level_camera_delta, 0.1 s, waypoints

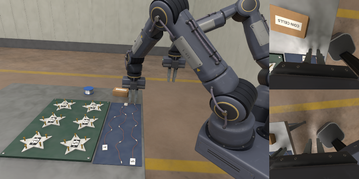R 212 323 876, 0 100 0, 100 0 -2, 16. L 12 413 794, 0 100 0, 100 0 -2, 16. Camera 1277, 2 41 91, 100 -5 0

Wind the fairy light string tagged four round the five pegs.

R500500500500499499500 L500495495500500500499
